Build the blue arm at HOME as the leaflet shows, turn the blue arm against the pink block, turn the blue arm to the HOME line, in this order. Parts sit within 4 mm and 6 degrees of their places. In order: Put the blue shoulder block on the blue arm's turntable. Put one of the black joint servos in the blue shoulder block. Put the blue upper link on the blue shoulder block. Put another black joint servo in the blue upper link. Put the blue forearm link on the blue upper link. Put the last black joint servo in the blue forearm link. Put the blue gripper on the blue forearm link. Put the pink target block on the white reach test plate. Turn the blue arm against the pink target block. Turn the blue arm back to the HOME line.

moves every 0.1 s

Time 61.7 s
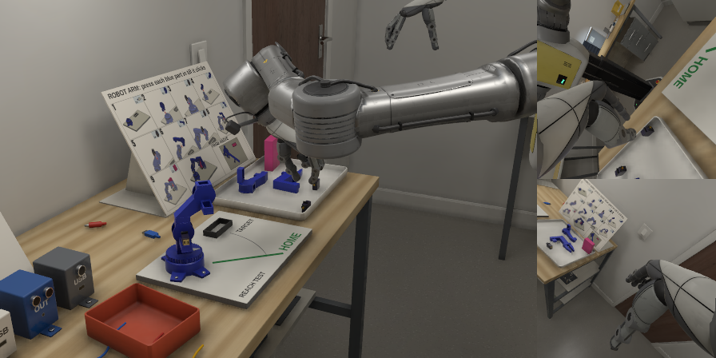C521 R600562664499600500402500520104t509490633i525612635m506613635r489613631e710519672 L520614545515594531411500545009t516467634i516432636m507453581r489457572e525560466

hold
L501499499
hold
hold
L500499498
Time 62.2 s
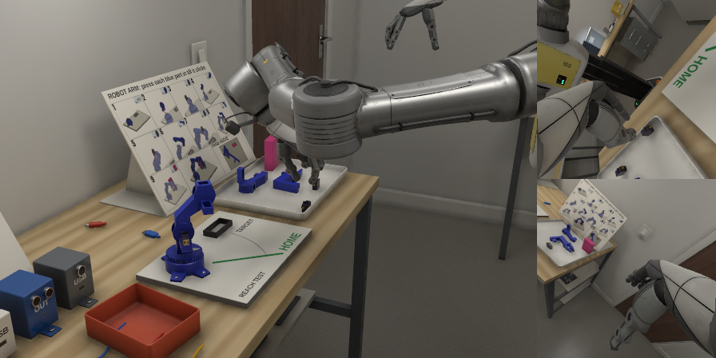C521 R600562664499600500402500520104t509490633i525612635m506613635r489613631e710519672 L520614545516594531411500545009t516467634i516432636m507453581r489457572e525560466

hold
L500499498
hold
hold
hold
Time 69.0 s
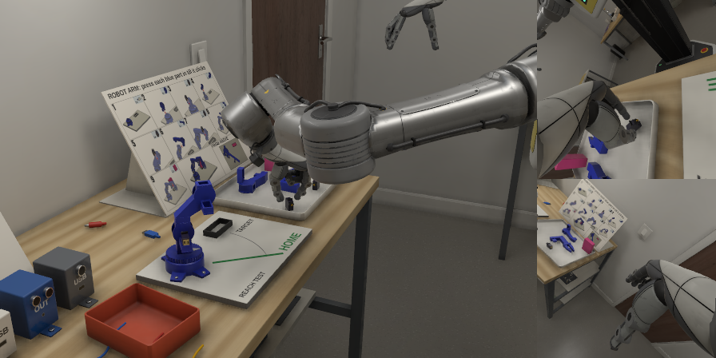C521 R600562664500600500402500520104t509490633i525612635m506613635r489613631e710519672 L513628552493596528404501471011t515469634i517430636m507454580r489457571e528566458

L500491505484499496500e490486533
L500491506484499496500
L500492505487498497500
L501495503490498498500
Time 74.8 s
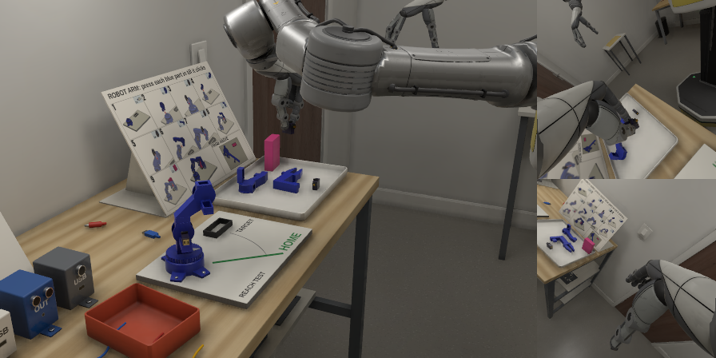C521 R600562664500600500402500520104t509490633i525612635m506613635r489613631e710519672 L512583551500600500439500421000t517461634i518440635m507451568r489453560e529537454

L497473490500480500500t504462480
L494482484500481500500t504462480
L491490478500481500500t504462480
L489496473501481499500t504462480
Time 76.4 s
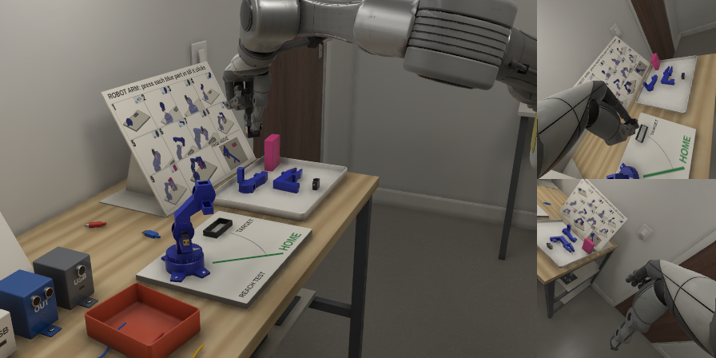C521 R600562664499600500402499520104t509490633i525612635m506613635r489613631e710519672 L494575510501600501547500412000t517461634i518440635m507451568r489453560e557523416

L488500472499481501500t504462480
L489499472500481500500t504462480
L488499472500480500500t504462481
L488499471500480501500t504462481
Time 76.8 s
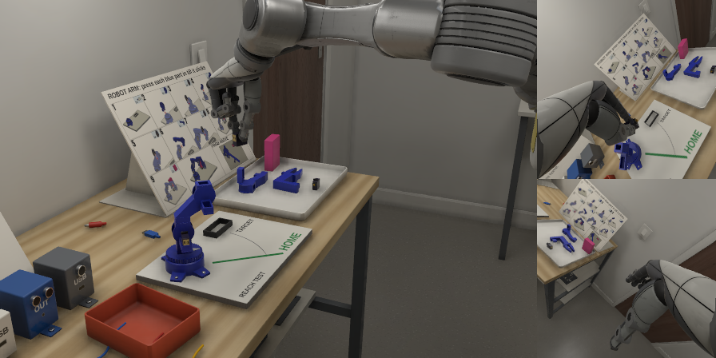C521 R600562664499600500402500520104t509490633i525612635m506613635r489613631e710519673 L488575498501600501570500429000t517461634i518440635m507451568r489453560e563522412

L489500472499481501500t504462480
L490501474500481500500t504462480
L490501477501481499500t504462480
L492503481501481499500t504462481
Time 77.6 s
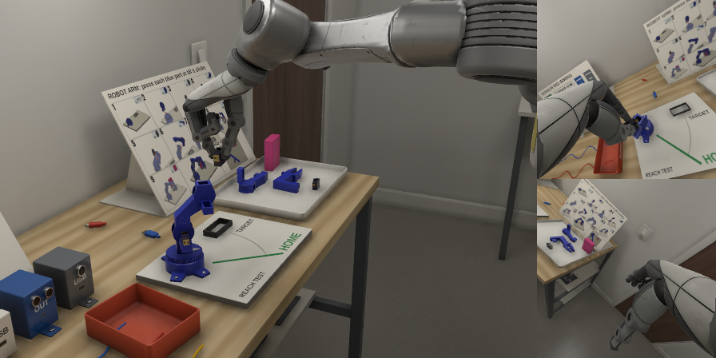C521 R600562664500600500402500520104t509490633i525612635m506613635r489613631e710519673 L481578482504600506596498474000t517461634i518440635m507451568r489453560e567521408

L496508490503481498500t504462480
L497507489503481497500t504462481
L497508489504481497500t504462481
L497508489504481497500t504462481
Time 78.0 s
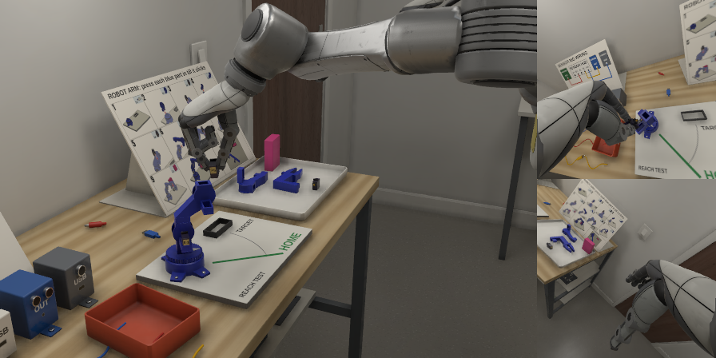C521 R600562664500600500402500520104t509490633i525612635m506613635r489613631e710519673 L479582477506599513600494505000t517461634i518440635m507451568r489453560e566522409

L496509491503482498500t504462480
L496515496502485498500t504462480
L496522502502489498500t504462481
L496522507501494499500t504462481
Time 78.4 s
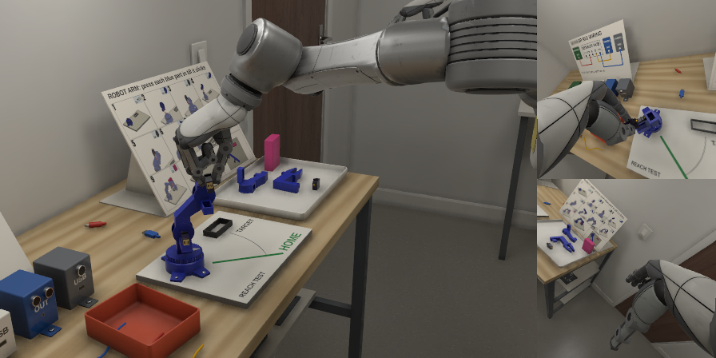C521 R600562664499600500402499520104t509490633i525612635m506613635r489613631e710519673 L477587475505598518596490524000t517461634i518440635m507451568r489453560e563525410

L498517508t504462481
L500510505t504462481
Lt504462481
Lt504462481
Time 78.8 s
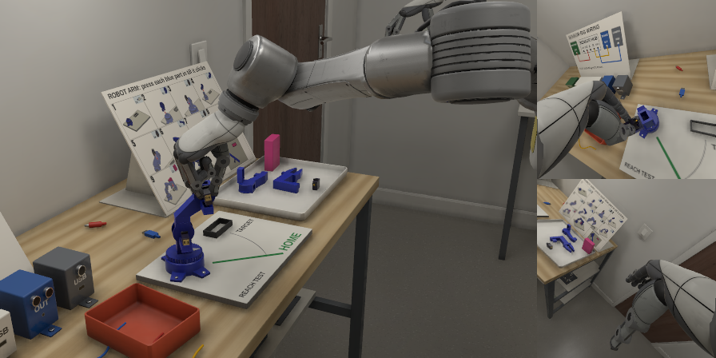C521 R600562664500600500402500520104t509490633i525612635m506613635r489613631e710519672 L476594478505598519595489528000t517461634i518440635m507451568r489453560e561527411

Lt504462481
Lt504462481
Lt504462481
L501499501t504462481
Lt504462481
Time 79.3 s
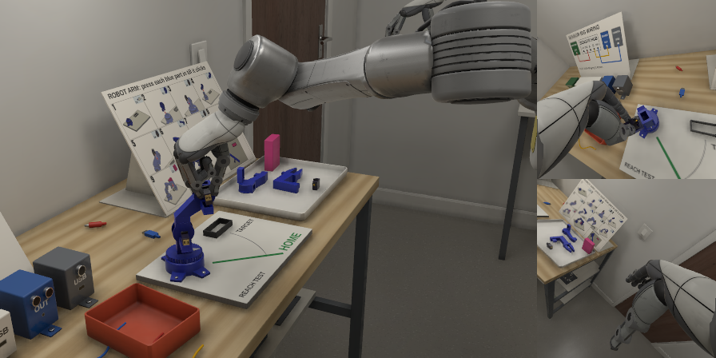C521 R600562664500600500402500520104t509490633i525612635m506613635r489613631e710519673 L476594478505598519596490528000t517461634i518440635m507451568r489453560e561527411

Lt504462481
Lt504462481
L501499500t504462481
Lt504462481
L500499500502499497500t504462480e497497503
L498498499505499492500t504462480
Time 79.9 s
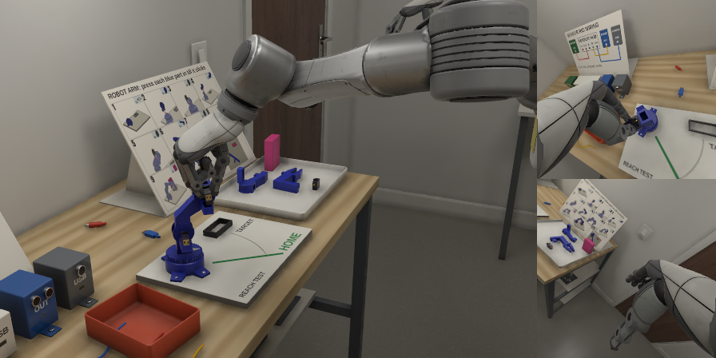C521 R600562664500600500402500520104t509490633i525612635m506613635r489613631e710519673 L476594478507598520595488528000t517461634i518440635m507451568r489453560e560527412

L497499499505500491500t504462481
L499502499t504462481
L501503499501500499500t504462481
L502503499t504462480
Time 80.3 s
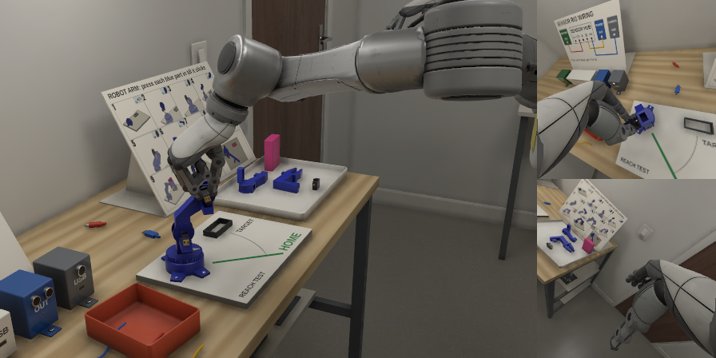C521 R600562664500600500402500520104t509490633i525612635m506613635r489613631e710519673 L475595478515596525594479527000t517461634i518440635m507451568r489453560e559527413

L501502498t504462480
L500501497t504462481
L499501496t504462481
L499501496t504462481
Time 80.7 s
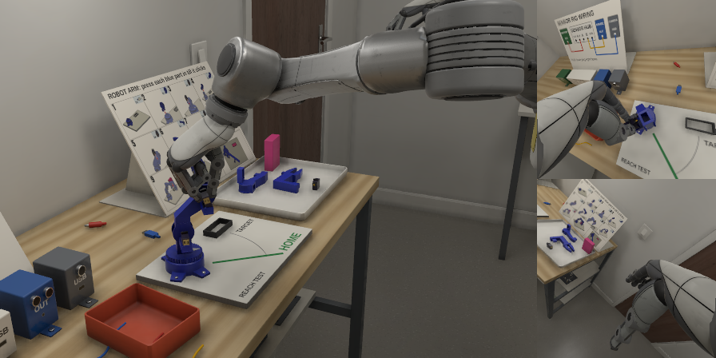C521 R600562664499600500402499520104t509490633i525612635m506613635r489613631e710519672 L475595478515596525594479527000t517461634i518440635m507451568r489453560e559527413

L501501498497500502500t504462481
L503501501492500505500t504462481
L504503504488500508500t504462480
L505504505487500509500t504462481
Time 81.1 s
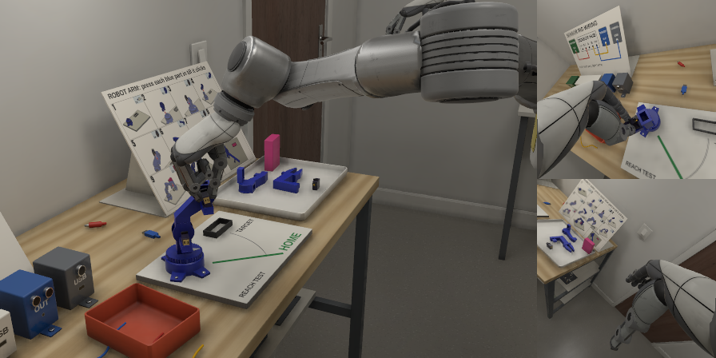C521 R600562664499600500402500520104t509490633i525612635m506613635r489613631e710519673 L475595478507599513595490529000t517461633i518440635m507451568r489453560e558528413

L505506505488500508500t504462481
L504507503491500506500t503462481
L504507502494500503500t503463481
Lt503463481
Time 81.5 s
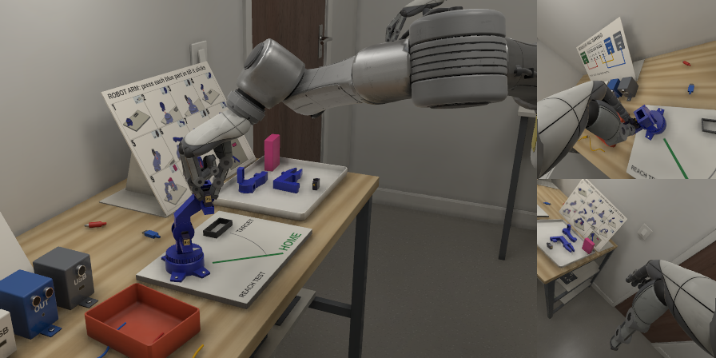C521 R600562664499600500402499520104t509490633i525612635m506613635r489613631e710519673 L476595479499600502595500530000t517461633i518440635m507451568r489453560e555530415

L501508499499500500500t503463481
Lt503464481i508539476
L502507499t503464482
L502506498501500499500t502465482
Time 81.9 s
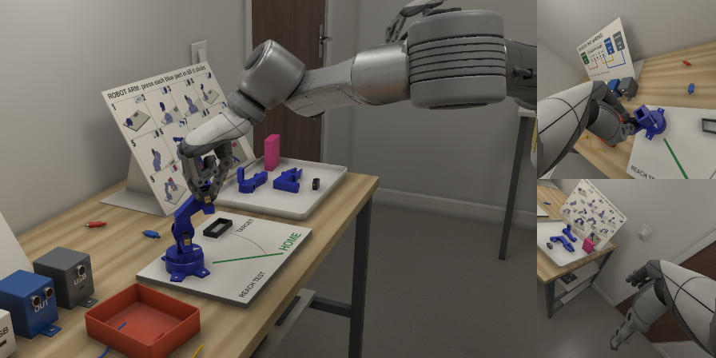C521 R600562664499600500402499520104t509490633i525612635m506613635r489613631e710519673 L476596479499600502595501530000t517459633i518438636m507451568r489453560e555530415

L501503498503500498500t502466483
L501500496506500497500t502466483
L501497495510501497500t502466483i508542475
L501494495510501497500t502466483
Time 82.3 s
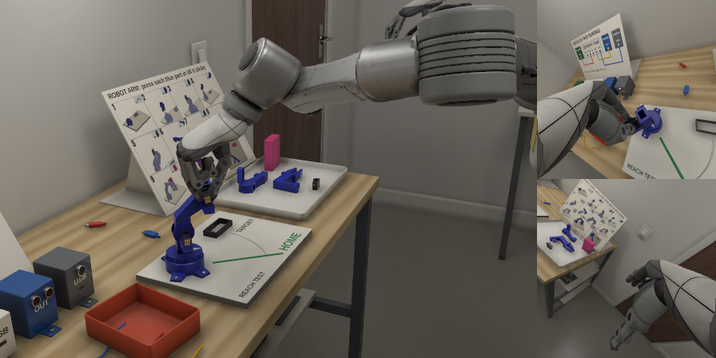C521 R599562664500600500402500520104t509490633i525612635m506613635r489613631e710519673 L476595479503599512596494529000t517459633i518438636m507451568r489453560e558528413

L501493496509500498500t502466483
L500494498506500499500t502466483
L500496499t502466483
Lt502466483
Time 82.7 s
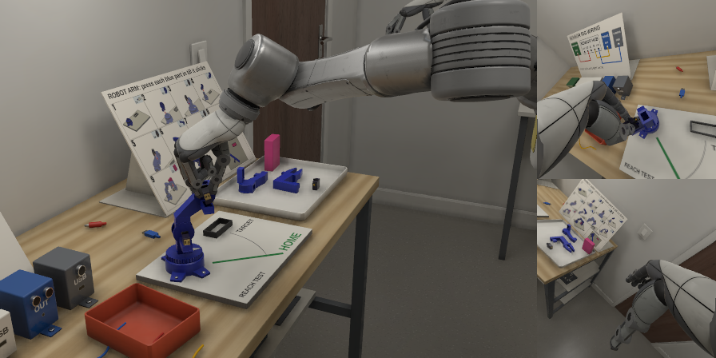C521 R600562664499600500402499520104t509490633i525612635m506613635r489613631e710519673 L476593478505598518595490528000t517459633i518438636m507451568r489453560e560527412

Lt502466483
Lt502466483
L501499500501499498500t502466483
L500500500503498495500t502466483
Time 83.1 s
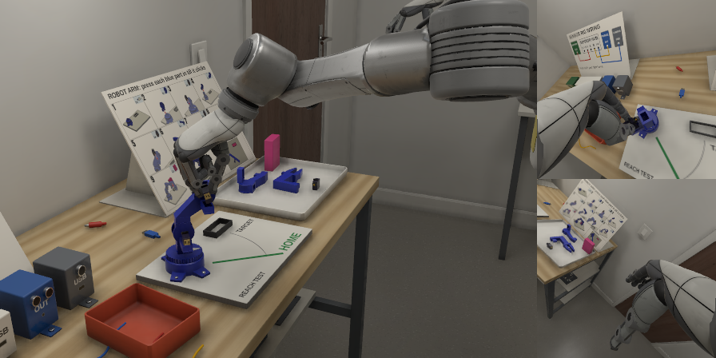C521 R600562664499600500402499520104t509490633i525612635m506613635r489613631e710519673 L476593478507598520595488529000t517459633i518438636m507451568r489453560e560527412

L499501501503498494500t502466483
L499503500t502466483i508542474
L500503499t502466483
L501502499t502466483
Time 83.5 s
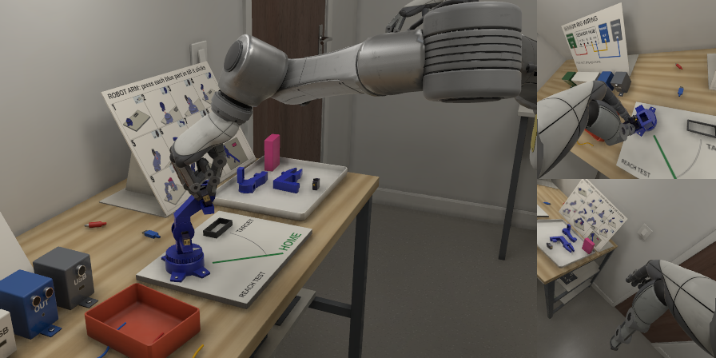C521 R600562664500600500402500520104t509490633i525612635m506613635r489613631e710519673 L475595479511597522594483530000t517459633i518438636m507451568r489453560e559527413

L501501498t502466483
L500500496t502466483
L499500496t502466483
L499499497t502466483
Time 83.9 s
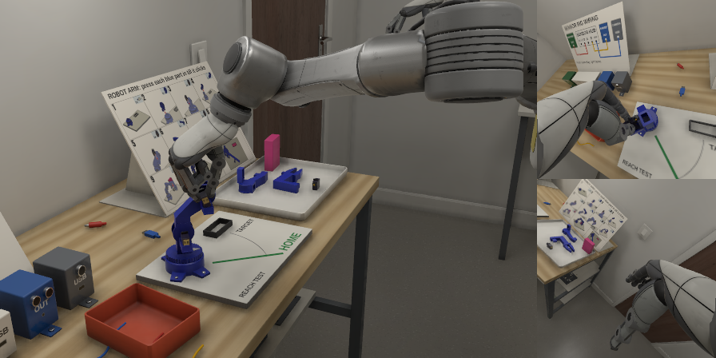C521 R600562664500600500402500520104t509490633i525612635m506613635r489613631e710519672 L475595478510597522594483530000t517459633i518438636m507451568r489453560e559527413

L501500498499499501500t502466483
L502500499496499503500t502466483
L503501501493500506500t502466483
L504503503490501508500t501466483
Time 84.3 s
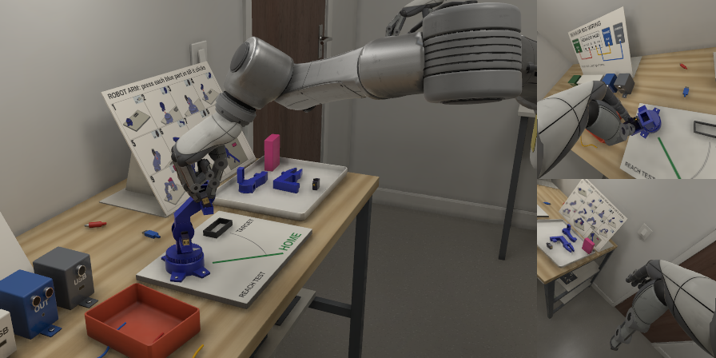C521 R600562664499600500402500520104t509490633i525612635m506613635r489613631e710519672 L475595478505599515595491531000t517459633i518438636m507451568r489453560e559528413

L505504505488500509500t502466483
L505504505488500509500t501466483
L504504505490500508500t501466483
L504504504493500506500t501466483
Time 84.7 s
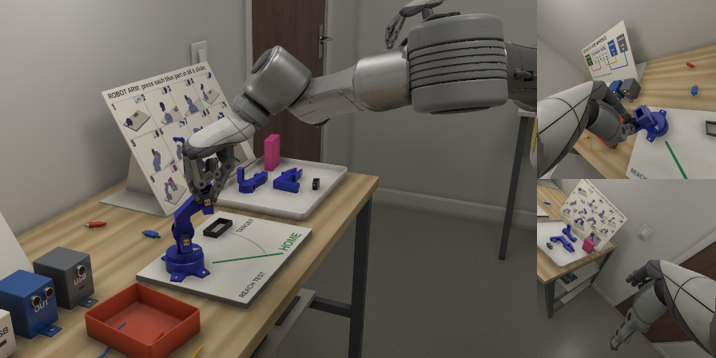C521 R600562664500600500402500520104t509490633i525612635m506613635r489613631e710519673 L476597479493600499595507531000t517459633i518438636m507451568r489453560e556531414

L503503503496500503500t501466483
Lt501466483
Lt501466483
Lt501466484
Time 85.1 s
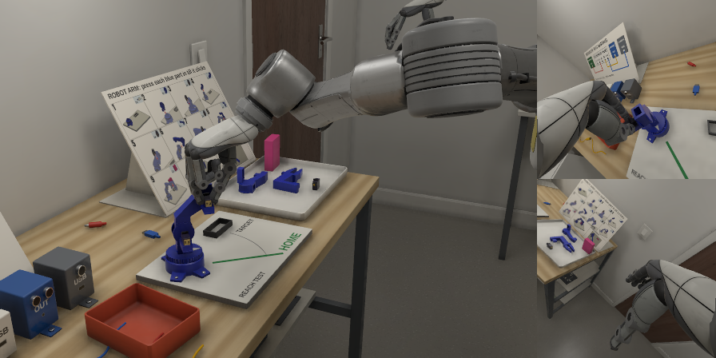C521 R600562664500600500402500520104t509490633i525612635m506613635r489613631e710519672 L476598480491600497595509531000t517459633i518438636m507451568r489453560e554532415

Lt501466484
L501500499500501500500t501466483
L501500498500502500500t501466483
L501500498500502500500t501466483
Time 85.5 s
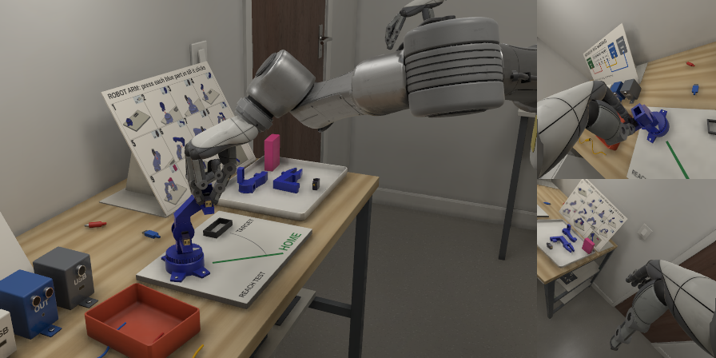C521 R600562664499600500402500520104t509490633i525612635m506613635r489613631e710519672 L476598479491600497595509530000t517460633i518439636m507451568r489453560e555532415

Lt501466483
Lt501466483
Lt501466483
Lt501466483
Lt500482493i504523490
Lt500499500i500501500
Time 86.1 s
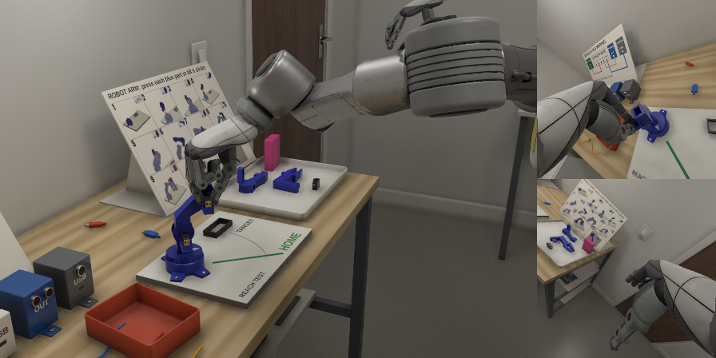C521 R600562664500600500402500520104t509490633i525612635m506613635r489613631e710519673 L476598479491600497595509529000t517460633i517439635m507451568r489453560e555532415

Lt500501500i501499500
hold
Lt500500499i500500499
L501500499i500499500
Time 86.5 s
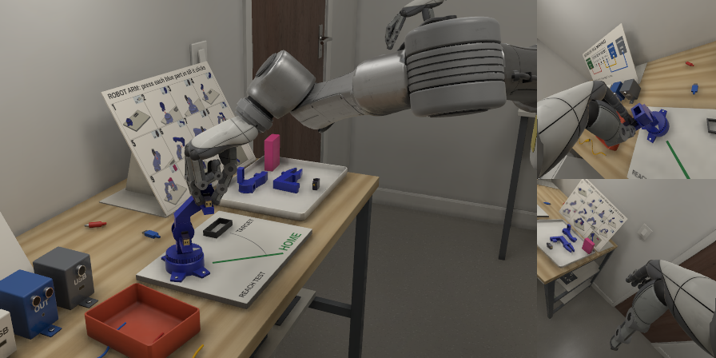C521 R600562664500600500402500520104t509490633i525612635m506613635r489613631e710519673 L476598479491600497595509529002t517462633i518436636m507451568r489453560e555532415

Lt499504500i499495500m500500501
Lt499509501i499491500m500500502r500502505
Lm500502507
Lt499505501i499496500m500503507r500501506
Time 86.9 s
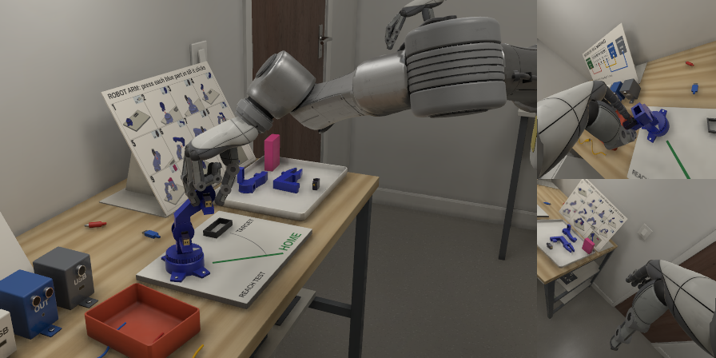C521 R600562664500600500402500520104t509490633i525612635m506613635r489613631e710519673 L477598479491600497595509529014t515470634i517428636m507453572r489455565e555532415

Lt500501500m500501507r500501506
Li500501500m500499504r500501505
Lm500499504r500502504
Lr500501502
Lm500500502
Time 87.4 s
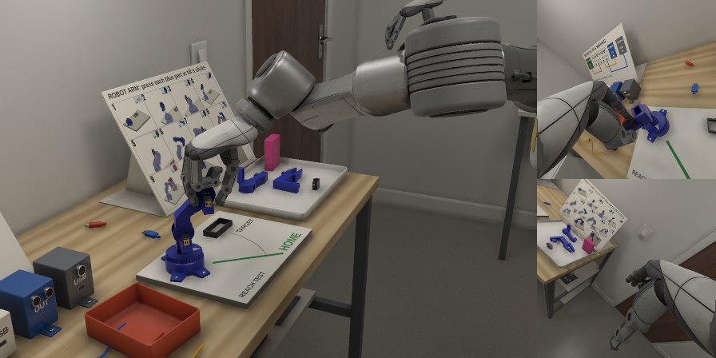C521 R600562664500600500402500520104t509490633i525612635m506613635r489613631e710519672 L477598479491600497595509529013t515470634i517428636m507453579r489457571e555532415

Lm500500502
L501495500
L502487500
L503477500
L504467500
